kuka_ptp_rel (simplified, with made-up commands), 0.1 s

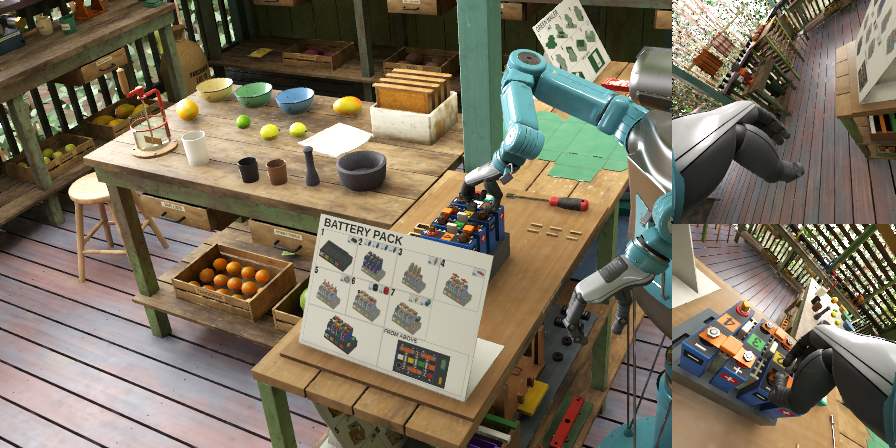R joints 126 44 -111 127 75 -99 124, 455 -232 1042, 0 0 -100, 70 -71 0, 7, tips 17 31 107, 18 63 108, 6 43 74. L joints 6 106 30 105 99 -77 24, 449 432 1195, 0 0 -100, -100 -1 0, 43, tips 15 -18 125, 21 -76 126, 5 -76 126. Torso joints 287. Base. Camera 882 1382 2036, -4 -86 -51, -98 12 -12

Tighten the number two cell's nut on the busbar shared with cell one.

R: PTP_REL {A1 1.34, A2 2.61, A3 -1.22, A4 1.89, A5 -2.25, A6 4.27, A7 -6.77}
R: GRIP(6.8)
L: PTP_REL {A1 0.07, A2 0.01, A3 0.05, A4 -0.10, A5 0.07, A6 -0.08, A7 -0.09}
